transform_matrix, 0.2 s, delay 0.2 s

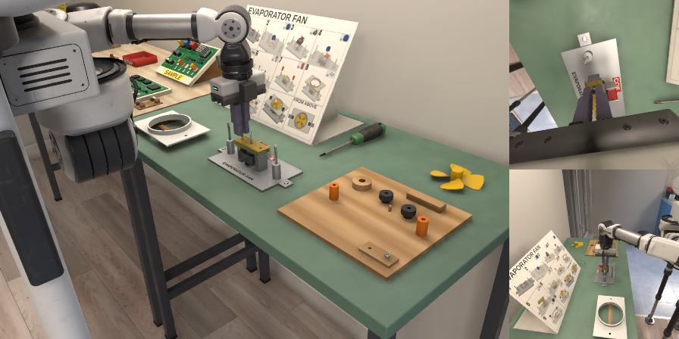R 584 145 75, 0 1 -100, 100 6 0, 8. Base. Camera 96 -648 483, 48 73 -48, 82 -57 -6
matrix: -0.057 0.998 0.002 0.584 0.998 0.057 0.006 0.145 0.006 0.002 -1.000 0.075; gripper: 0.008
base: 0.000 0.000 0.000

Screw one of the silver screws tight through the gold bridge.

matrix: -0.057 0.998 0.002 0.585 0.998 0.057 0.005 0.145 0.005 0.002 -1.000 0.066; gripper: 0.000
